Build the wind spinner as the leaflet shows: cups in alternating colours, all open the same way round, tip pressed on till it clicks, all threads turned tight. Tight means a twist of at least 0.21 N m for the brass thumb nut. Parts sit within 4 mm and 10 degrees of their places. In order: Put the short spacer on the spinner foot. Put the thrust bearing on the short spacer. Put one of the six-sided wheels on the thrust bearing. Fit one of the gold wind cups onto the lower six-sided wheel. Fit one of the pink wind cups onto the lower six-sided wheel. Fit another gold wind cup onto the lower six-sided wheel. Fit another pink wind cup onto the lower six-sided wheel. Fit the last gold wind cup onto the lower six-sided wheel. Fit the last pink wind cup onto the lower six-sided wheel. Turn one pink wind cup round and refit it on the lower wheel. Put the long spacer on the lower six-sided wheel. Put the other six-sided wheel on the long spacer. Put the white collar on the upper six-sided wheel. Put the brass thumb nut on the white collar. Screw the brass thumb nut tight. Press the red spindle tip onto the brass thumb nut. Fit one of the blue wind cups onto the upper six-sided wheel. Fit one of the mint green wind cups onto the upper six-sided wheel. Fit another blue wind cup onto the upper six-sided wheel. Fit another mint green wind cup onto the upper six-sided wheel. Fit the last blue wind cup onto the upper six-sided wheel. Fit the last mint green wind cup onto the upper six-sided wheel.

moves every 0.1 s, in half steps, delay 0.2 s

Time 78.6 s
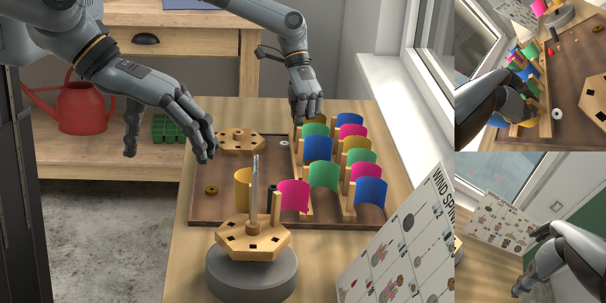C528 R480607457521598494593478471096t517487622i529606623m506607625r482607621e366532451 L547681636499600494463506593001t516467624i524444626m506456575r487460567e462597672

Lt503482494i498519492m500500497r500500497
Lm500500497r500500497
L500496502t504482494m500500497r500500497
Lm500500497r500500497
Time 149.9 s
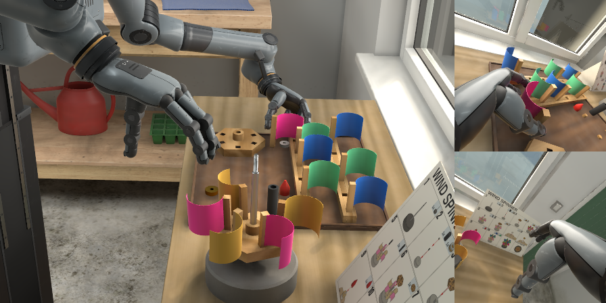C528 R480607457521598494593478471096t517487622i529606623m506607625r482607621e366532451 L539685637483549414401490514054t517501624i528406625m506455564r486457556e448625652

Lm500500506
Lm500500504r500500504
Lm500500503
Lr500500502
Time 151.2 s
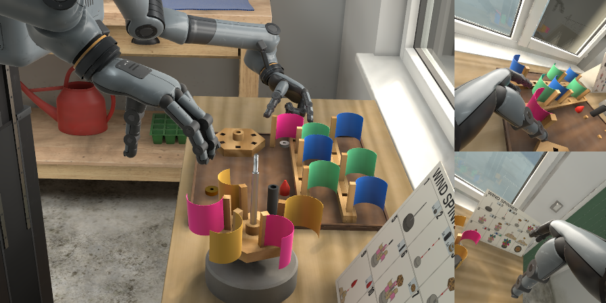C528 R480607457521598494593478471096t517487622i529606623m506607625r482607621e366532451 L541680645482549415402490514062t517507624i528400625m506457575r487460567e451622655

L497446492517526492500t500495500i499505500
L497458488519528488500t500489500i499511500
L497474488518530486500t500489500i499511500
L496488486518530486500t500491500i499510500
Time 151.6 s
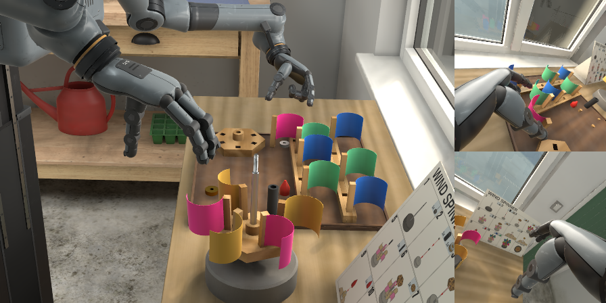C528 R480607457521598494593478471096t517487622i529606623m506607625r482607621e366532451 L541670646473559424404493528057t517504624i528404625m506457575r487460567e451619660

L496494484519530488500t500490500i499511500
L494496487516530486500t500490500i499511500
L494498487516530484500t500491500i499511500
L494500485516528482500t500492500i499512500
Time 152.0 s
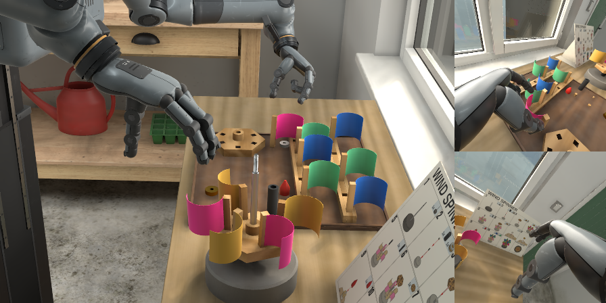C528 R480607457521598494593478471096t517487622i529606623m506607625r482607621e366532451 L540668644465572440412497548036t517490624i527419625m506457575r487460567e453617661

L492500485514528482500t500493500i499506500
L492500487514530482500t500492500i499506500
L492500487512530480500t500501499i500504499
L492500487511530478500t500497499i499508498m500500499r500500499
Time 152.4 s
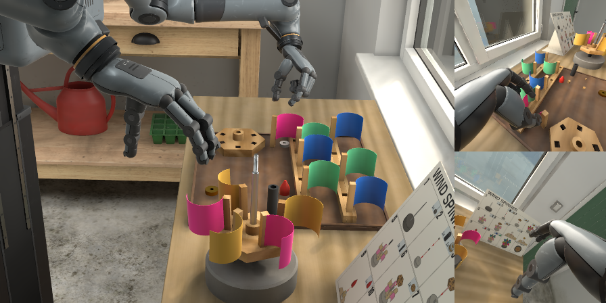C528 R480607457521598494593478471096t517487622i529606623m506607625r482607621e366532451 L538668642464583458425502566020t517480624i526431625m506457575r487460567e453616662

L492502487511530478500i500501500m500500501r500501500
L492502487509528479500t500495500m500500501r500500501e495494509
L490502487509528479500r500500501
L490502487509530479500t500499500i500502500r500499500
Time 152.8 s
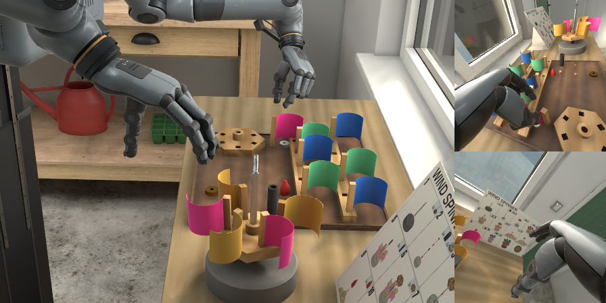C528 R480607457521598494593478471096t517487622i529606623m506607625r482607621e366532451 L537669639471592473443506582014t517477623i525436625m506457575r487460567e453615662

L493500489508530479500t500494499i499507498m500500498r500500498
L491500489508528479500t500498500i500499500m500499500r500500499
L491502489508528479500
L491502489508528479500m500500501r500500501
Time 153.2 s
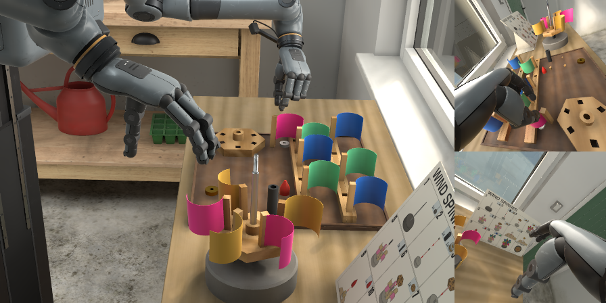C528 R480607457521598494593478471096t517487622i529606623m506607625r482607621e366532451 L535669637482597485464507593008t517472623i525439624m506457574r487460566e451614664

L493502489506524481500
L493502491504520483500
L495500495503516490500
L498500498502508496500
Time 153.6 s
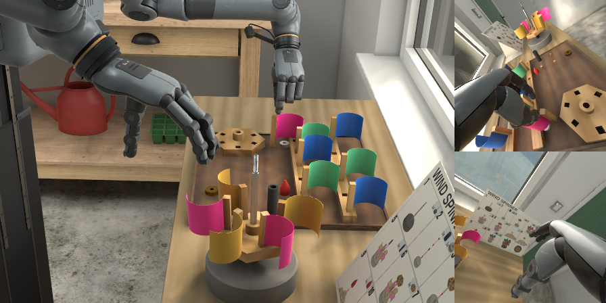C528 R480607457521598494593478471096t517487622i529606623m506607625r482607621e366532451 L534670635495600493484506599011t517473623i525434625m506456575r487460567e449614665

hold
hold
L493512511500508500500
L489522522500514500500
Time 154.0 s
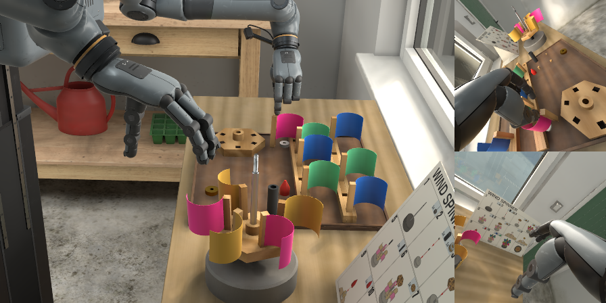C528 R480607457521598494593478471096t517487622i529606623m506607625r482607621e366532451 L534670634498600494490506599011t517473623i525434625m506456575r487460567e448614665

L492528517500510500500
L497530506t500497500i500503500
L498530500t500495500i499505500
L500528500i500506500
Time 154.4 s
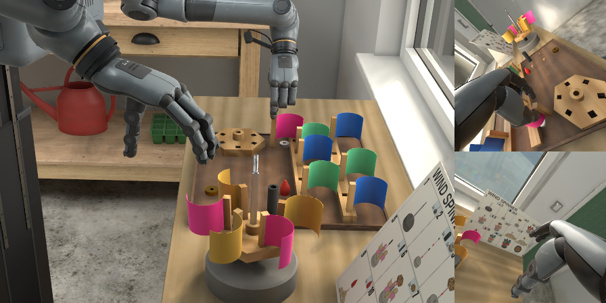C528 R480607457521598494593478471096t517487622i529606623m506607625r482607621e366532451 L532675638498600494497506600011t517473623i525434625m506456575r487460567e449614665

L500516500t500496500i499506500
Lt500496500i499506500
L500500500t500496500i499506500
Lt500498499i499504498
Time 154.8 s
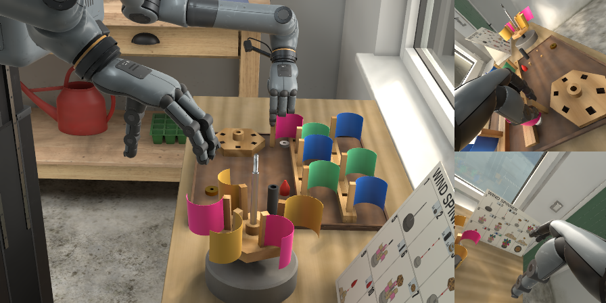C528 R480607457521598494593478471096t517487622i529606623m506607625r482607621e366532451 L532679638498600494497506600003t517467623i525441625m506456575r487460567e450616663

Lt501491497i499510495m500500498r500500498
Lt502484495i499516493m500500497r500500497
Lt503482494i499517493m500500497r500500497
L498496500m500500497r500500497
